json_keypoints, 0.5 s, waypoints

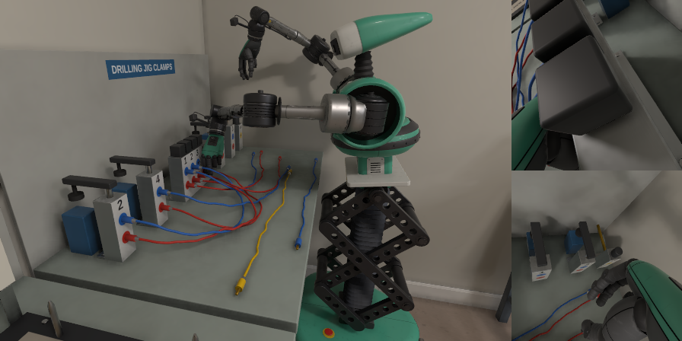R 484 -144 1246, -16 24 -96, 68 -67 -28, 25, tips 15 27 124, 24 67 125, 6 67 125, -10 40 66, -21 39 59. L 579 92 911, 12 -19 -98, 7 -98 20, 7, tips 10 -38 123, 16 -61 126, 2 -58 126, -10 -42 56, -22 -42 51. Base. Camera 144 1087 1310, 23 -91 -35, -97 -24 0
{"right": {"points": [502.7, -172.3, 1360.7, 468.7, -128.8, 1251.7, 499.5, -159.2, 1239.3], "thumb": [15.0, 26.8, 124.5], "index": [23.9, 66.9, 125.4], "middle": [6.4, 66.7, 125.2], "ring": [-9.7, 40.3, 66.0], "little": [-21.2, 38.8, 59.5]}, "left": {"points": [564.5, 114.6, 1027.7, 579.8, 79.1, 913.3, 577.9, 105.5, 908.1], "thumb": [9.9, -37.7, 123.4], "index": [16.4, -61.4, 126.0], "middle": [1.6, -57.9, 126.0], "ring": [-10.5, -42.0, 56.2], "little": [-22.2, -42.1, 50.8]}, "base": [0.0, 0.0, 0.000]}

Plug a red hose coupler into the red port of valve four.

{"right": {"points": [500.0, -171.7, 1361.8, 466.3, -128.4, 1252.8, 497.0, -158.6, 1240.5], "thumb": [15.0, 26.9, 124.5], "index": [23.9, 66.8, 125.4], "middle": [6.4, 67.0, 125.3], "ring": [-9.8, 40.3, 65.7], "little": [-20.7, 38.8, 58.8]}, "left": {"points": [561.0, 114.8, 1029.2, 575.6, 83.2, 913.9, 574.0, 102.7, 910.1], "thumb": [15.5, -36.4, 122.5], "index": [22.2, -59.7, 124.0], "middle": [6.0, -60.2, 123.9], "ring": [-10.4, -40.8, 61.8], "little": [-21.2, -39.5, 56.4]}, "base": [-0.9, 0.1, 0.001]}
